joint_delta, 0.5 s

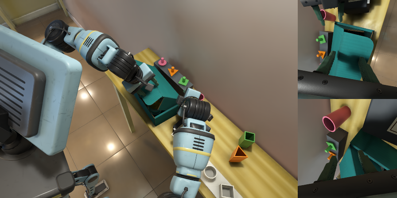R joints 113 22 -71 69 -86 62 -84, 681 -26 128, 30 63 -72, -69 -38 -62, 53. L joints 144 21 -95 95 90 -84 -17, 563 53 206, 43 0 -90, -90 3 -43, 58. Torso joints 386. Base. Camera 357 -354 814, 24 50 -83, 85 -52 -7

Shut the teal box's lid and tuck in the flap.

R531313509151546561381461 L500500499500499501500499 B500500500
